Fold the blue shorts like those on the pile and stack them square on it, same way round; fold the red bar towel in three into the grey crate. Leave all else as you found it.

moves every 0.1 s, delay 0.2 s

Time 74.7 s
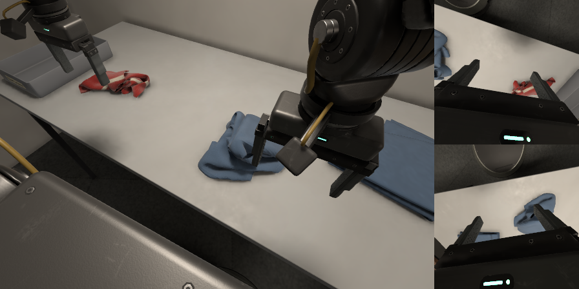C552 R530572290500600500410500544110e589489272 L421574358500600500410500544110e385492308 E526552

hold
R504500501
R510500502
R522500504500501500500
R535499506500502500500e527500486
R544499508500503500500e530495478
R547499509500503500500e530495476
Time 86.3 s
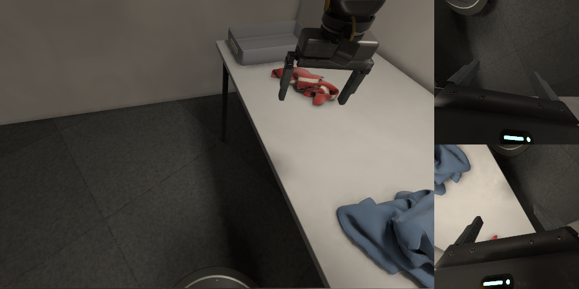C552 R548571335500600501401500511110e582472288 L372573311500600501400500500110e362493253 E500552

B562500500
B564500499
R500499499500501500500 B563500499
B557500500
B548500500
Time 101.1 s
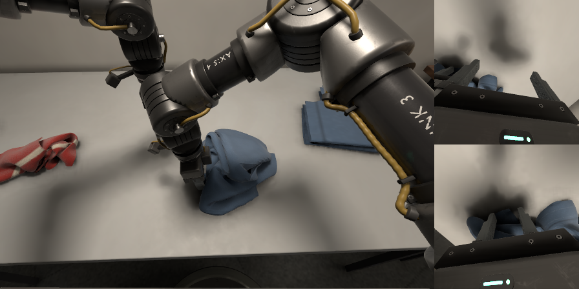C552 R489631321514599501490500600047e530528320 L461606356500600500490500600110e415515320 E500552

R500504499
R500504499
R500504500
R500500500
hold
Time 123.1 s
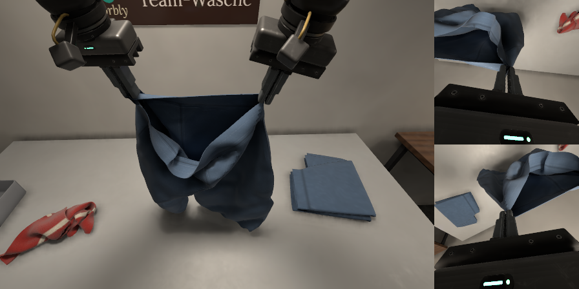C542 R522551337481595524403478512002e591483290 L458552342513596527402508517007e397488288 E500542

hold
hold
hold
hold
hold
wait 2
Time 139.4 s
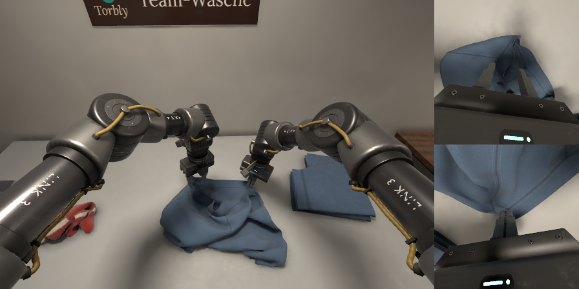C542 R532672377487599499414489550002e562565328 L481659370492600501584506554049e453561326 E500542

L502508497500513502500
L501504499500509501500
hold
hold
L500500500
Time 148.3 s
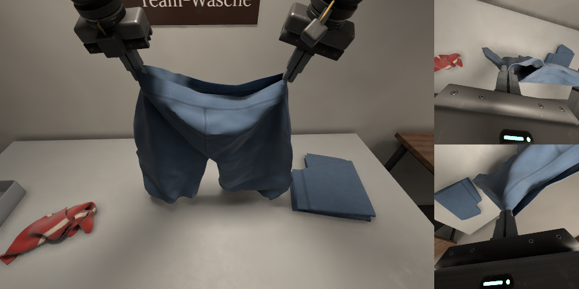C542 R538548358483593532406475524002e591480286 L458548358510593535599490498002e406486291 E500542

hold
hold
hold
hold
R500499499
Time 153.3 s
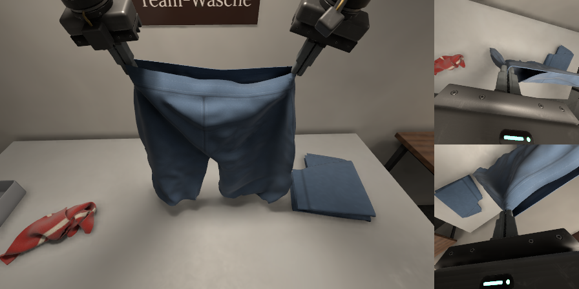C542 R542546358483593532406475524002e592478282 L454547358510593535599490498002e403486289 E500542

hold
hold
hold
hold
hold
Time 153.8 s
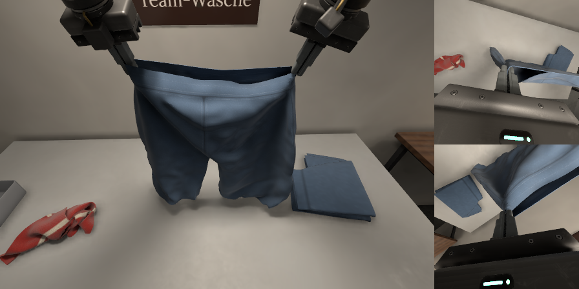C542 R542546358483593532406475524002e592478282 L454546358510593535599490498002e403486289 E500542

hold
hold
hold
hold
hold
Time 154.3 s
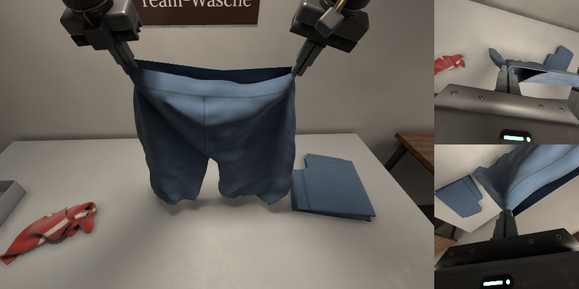C542 R542546358483593532406475524002e592478282 L454546358510593535599490498002e403486289 E500542

hold
hold
hold
hold
hold
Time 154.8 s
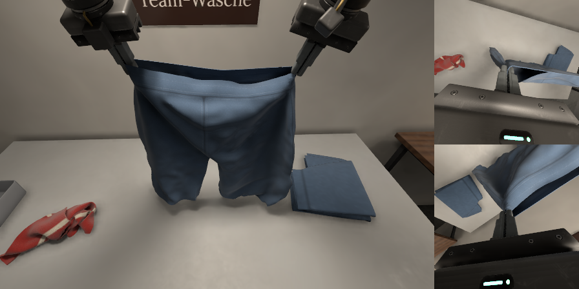C542 R542547358483593532406475524002e592478282 L454546358510593535599490498002e403486289 E500542

hold
hold
hold
hold
hold
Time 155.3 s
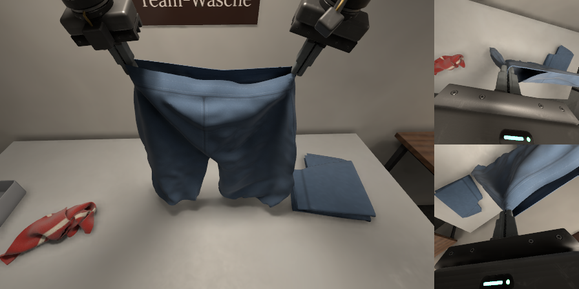C542 R542547358483593532406475524002e592478282 L454546358510593535599490498002e403486289 E500542

hold
hold
hold
hold
hold
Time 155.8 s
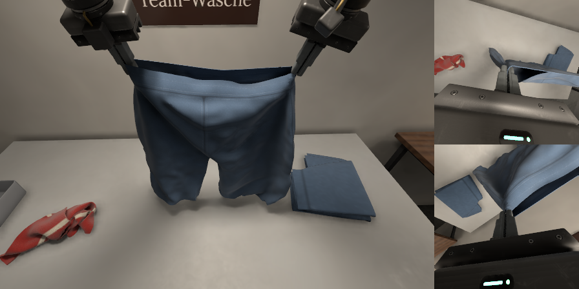C542 R542546358483593532406475524002e592478282 L454546358510593535599490498002e403486289 E500542

hold
hold
hold
hold
hold
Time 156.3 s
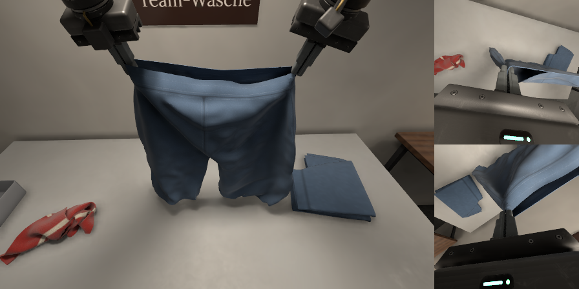C542 R542546358483593532406475524002e592478282 L454546358510593535599490498002e403486289 E500542

hold
R502499497500501500500 L502499502501501500500
R505499493499503501500 L505499506502504500500
R509499488498506501500e512502496 L511500511504507501500
R512500484497508502500e516504496 L517500516505510501500
R514501482496510502500e516504495 L521500519506512502500
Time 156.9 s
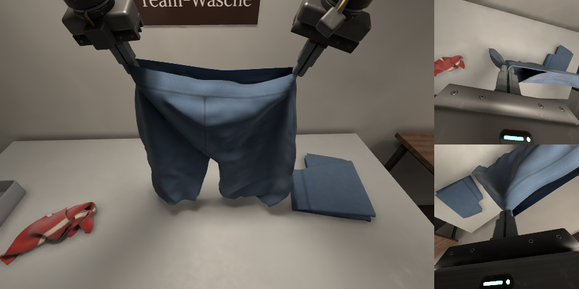C542 R543546356483593532407475527002e594478281 L456546360511593536599490495002e405486290 E500542

R514501481496511501500e516504495 L523499520506512502500
R513500480496511501500e515505496 L523500520507513502500
R511499481496510501500e514504495 L523500519507513502500
R510500481496510501500e513504497 L523500519507512502500
R510500481496511501500e513505498 L525499519507512503500
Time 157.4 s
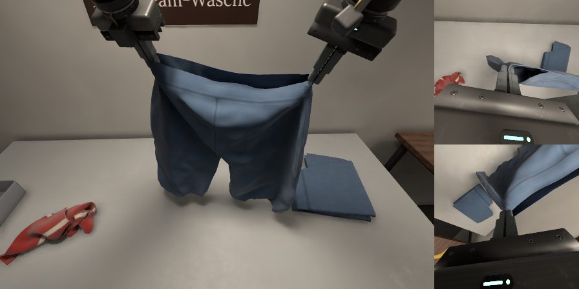C542 R550547347486595528414474544002e602480278 L466547369516589543596495473002e412488295 E500542

R510500482496511501500e512504497 L526500519507512503500
R510500482495511501500e508502494 L527500518507512503500
R508500483496511501500e506500493 L527500518507512503500
R507500483496511501500e505499493 L526500517508512503500
R505500483496511501500 L527499516508512503500
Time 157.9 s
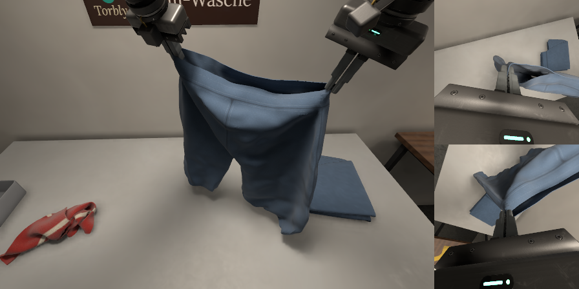C542 R554547339489596524423476560002e607482277 L478547378521585548589503455002e420489299 E500542

R505500483496511500500 L528500516508511503500
R504500485496511500500 L530500516508511503500
R504500486496511500500 L531500515508511504500
R503500486496511500500 L531500514508511504500
R503500486497510500500 L531500514508510504500
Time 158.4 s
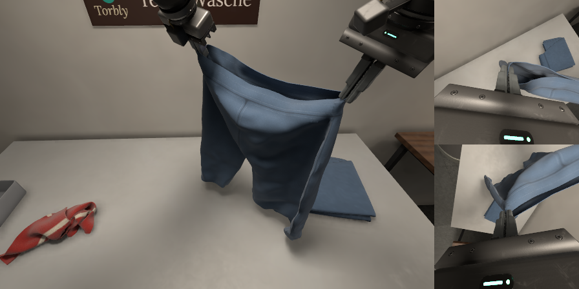C542 R557547331492598520437480575002e610481274 L492547387526580554578515439002e431492304 E500542

R502500487497510500500 L532499513509510504500
R502500488497511500500 L532499511509510504500
R501500490497511500500 L532500510508510504500
R500500491497511500500e496495494 L531500510508510504500
R500500491497510500500e495494494 L532500510509509504500
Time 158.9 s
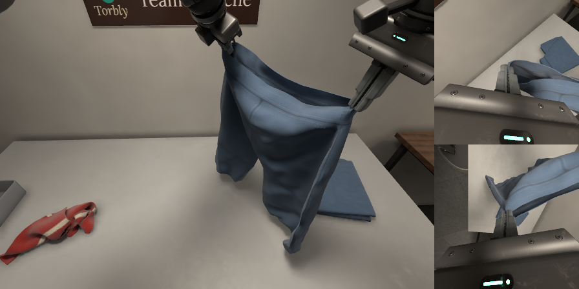C542 R559548324496599515454485587002e610481272 L510548395531574560562532429002e446497307 E500542

R499500491497510500500 L532500509509509504500
R499500492497510500500 L531499507508509505500
R499500493497509499500 L530499506508508504500
R499500495498507499500 L524500505506506503500
R499500497499505500500 L515500503504504502500
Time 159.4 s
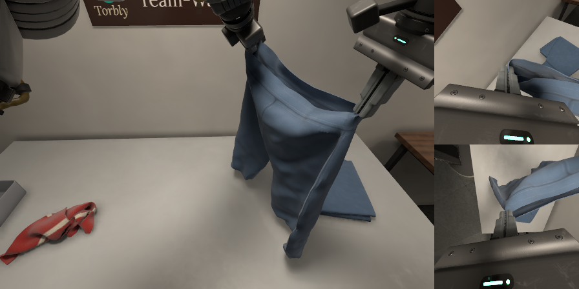C542 R559548320498599510470489595002e608479271 L526548400536568564547546425002e460502308 E500542

L506499501
R499499499
hold
hold
hold
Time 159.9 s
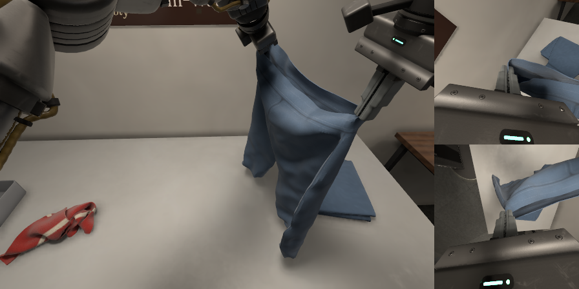C542 R559548319499600509476491597002e608479271 L532548401537566565542551425002e464504308 E500542

hold
hold
hold
hold
hold
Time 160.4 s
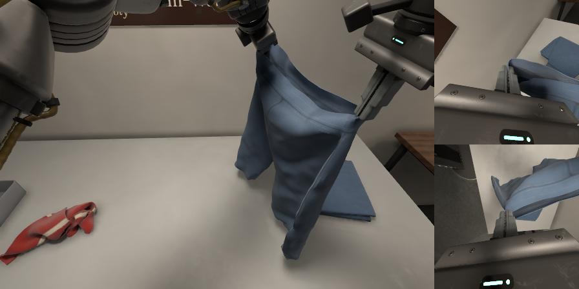C542 R559548319499600509476491597002e608479271 L532548401537566565542551425002e464504307 E500542

hold
hold
hold
hold
hold
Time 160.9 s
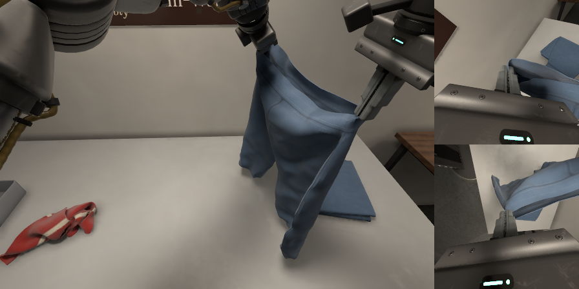C542 R559548319499600509476491597002e608479271 L532548401537566565542551425002e464504307 E500542

hold
hold
hold
hold
hold
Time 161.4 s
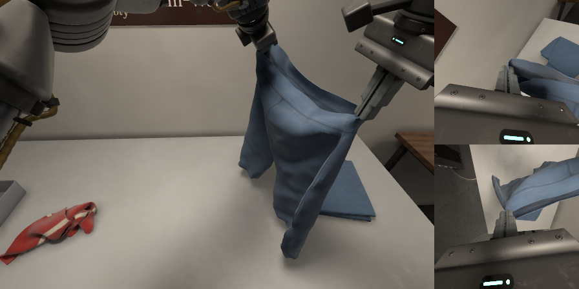C542 R559548319499600509476491597002e608479271 L532548401537566565542551425002e464504307 E500542

hold
hold
hold
hold
hold
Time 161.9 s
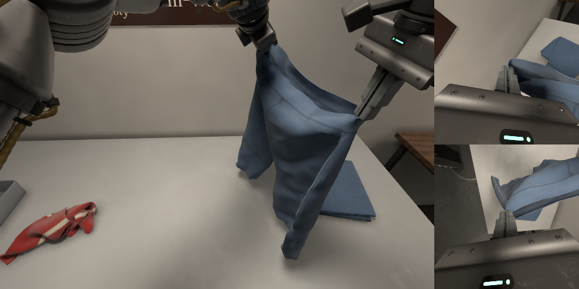C542 R559548319499600509476491597002e608479271 L532548401537566565542551425002e464504307 E500542

hold
hold
hold
hold
hold
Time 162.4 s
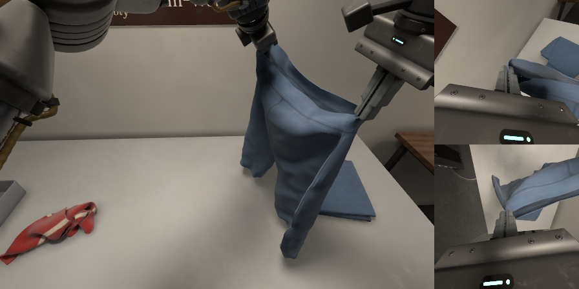C542 R559548319499600509476491597002e608479271 L532548401537566565542551425002e464504307 E500542

hold
hold
hold
hold
hold
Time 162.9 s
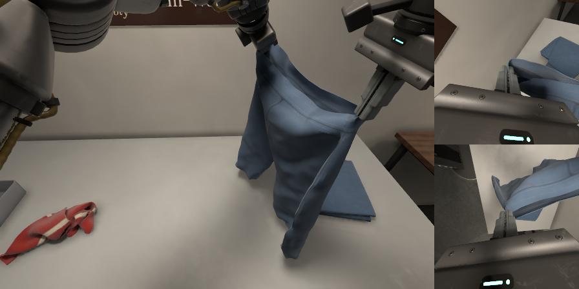C542 R559548319499600509476491597002e608479271 L532548401537566565542551425002e464504307 E500542

hold
hold
hold
hold
hold
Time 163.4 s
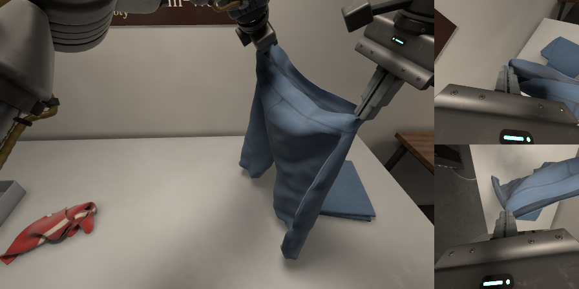C542 R559548319499600509476491597002e608479271 L532548401537566565542551425002e464504307 E500542

hold
hold
hold
hold
hold
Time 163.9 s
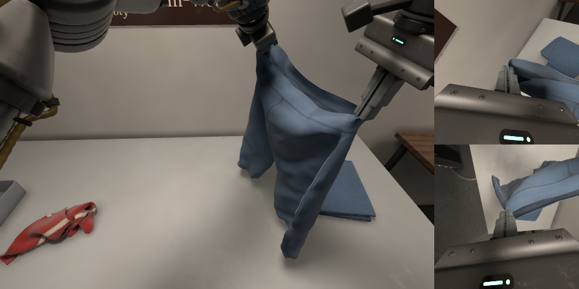C542 R559548319499600509476491597002e608479271 L532548401537566565542551425002e464504307 E500542

hold
R486511494498500500500 L486511496498499503500e489500504
R471522490496500499500 L471522492496499506500e479497505
R462527488495500499500 L461528490494499507500
R459526488495500499500 L458527490493499507500
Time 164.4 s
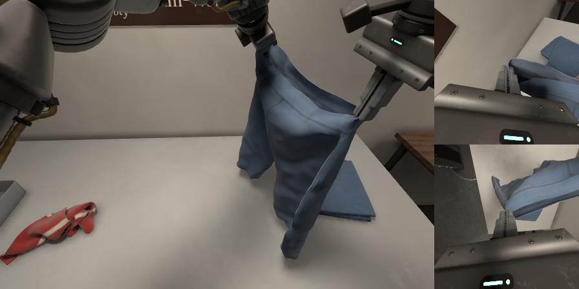C542 R557550319499600508476492597002e607479272 L530549400536567565542551425002e462504308 E500542

R459524487495499500500 L459524488493499506500
R461522486496498500500e473503523 L461522486493499506500
R461520486e471502520 L461520486493500505500
R459518486499499501500e468501518 L459518486492500505500
R457516486 L457516486492500504500
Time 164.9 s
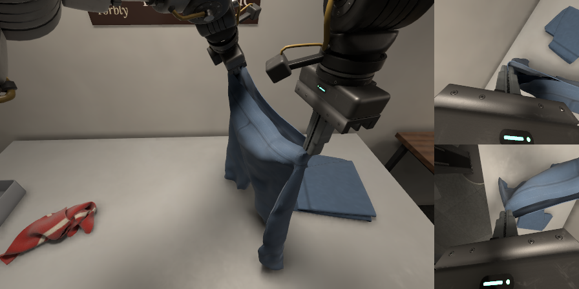C542 R536564311501600500474500597002e591481286 L509564394526578556538546419002e445501310 E500542

R458513487500499501500 L459514487493500503500
R473508491 L473509491
R490502496 L490503497498500501500
hold
hold
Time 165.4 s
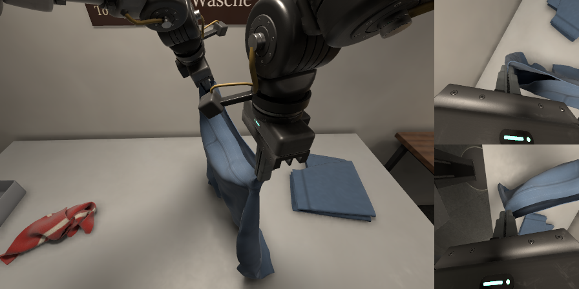C542 R519571306501600500473500596002e580482292 L492571388522585548535539415002e434499309 E500542

R503500500
hold
R497500500
R497500501 L496499500
R498500501 L498499500
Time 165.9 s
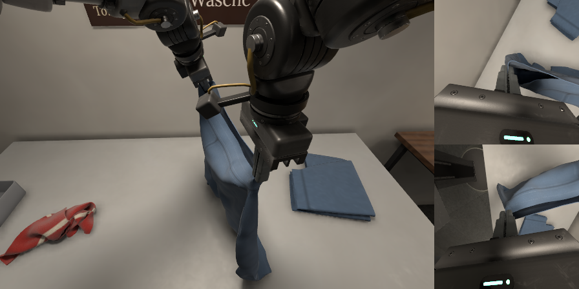C542 R518571306500600500473500596002e579482292 L492571388522585548535539415002e434499309 E500542

hold
L500500500
hold
hold
hold
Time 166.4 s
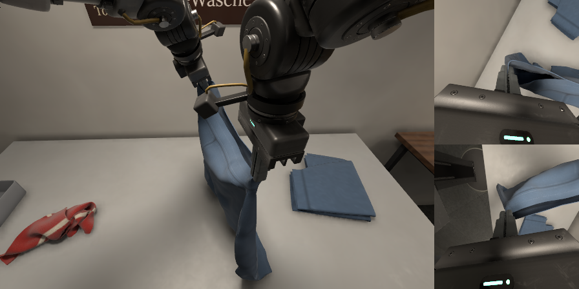C542 R517571306500600500473500596002e578482293 L491571389522585548535539415002e433499309 E500542

L500499500
hold
hold
hold
hold
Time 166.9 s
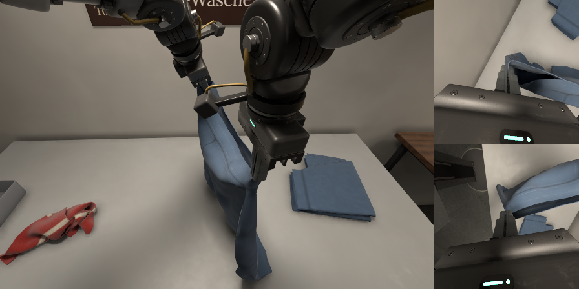C542 R517571306500600500473500596002e578482293 L491571389522585548535539415002e433499310 E500542

hold
hold
hold
hold
hold
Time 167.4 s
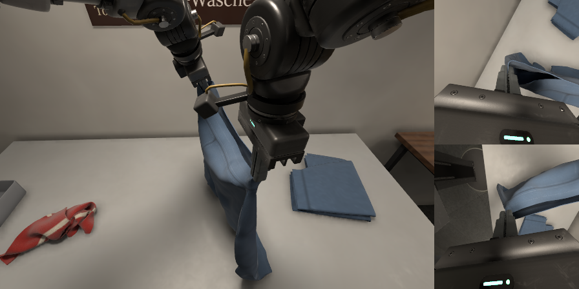C542 R517571306500600500473500596002e578482293 L491571389522585548535539415002e434499310 E500542

hold
hold
hold
hold
hold
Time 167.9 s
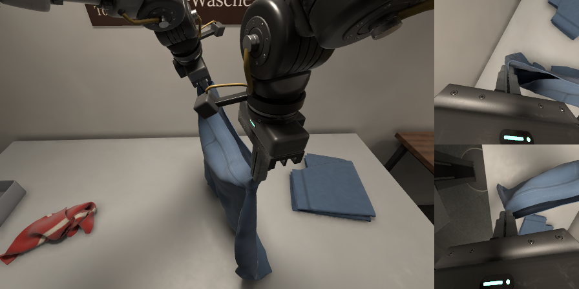C542 R517571306500600500473500596002e578482293 L491571389522585548535539415002e434499310 E500542

hold
R498502501 L498503501
R496506502 L496507503
R492512505 L492513506500500501500
R488517509 L488517509501500502500
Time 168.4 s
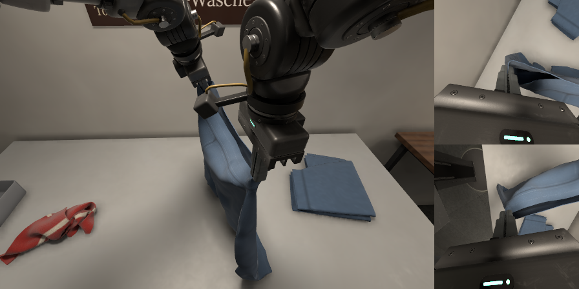C542 R517571306500600500473500596002e578482293 L491571389522585548535539415002e433500310 E500542

R485520510 L485520510501499502500e492516510
R483521511 L483521511501499502500
R483521510 L483521510
R483519510 L482519510501500502500e490515508
R482518509500500501500 L482518510501499502500e488518509
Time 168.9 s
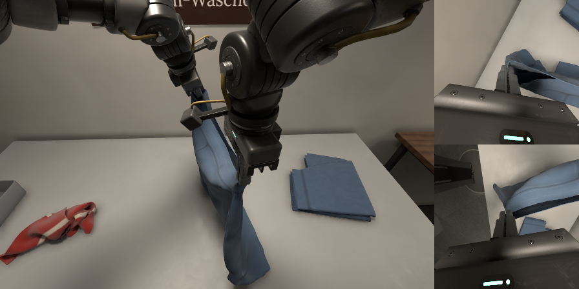C542 R510581311500600500473500596002e568488301 L484581393519585549535540416002e430507314 E500542

R481518509 L481518510502499502500
R481518510500500502500 L480518510502499502500
R481516509500500502500 L481516509
R485511507500500502500 L486511507501500501500
R491507504 L491506504501500501500
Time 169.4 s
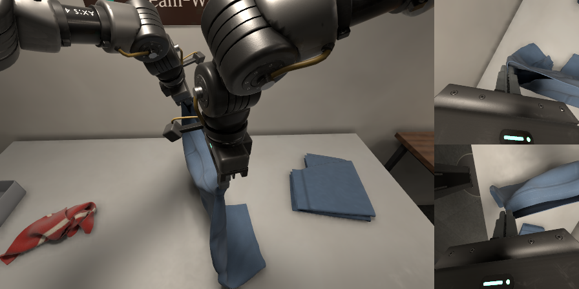C542 R502590316499600499473500596002e560494306 L475590398516585550535543417002e425514317 E500542

R497503501500500501500 L496503501
hold
hold
hold
L500499500
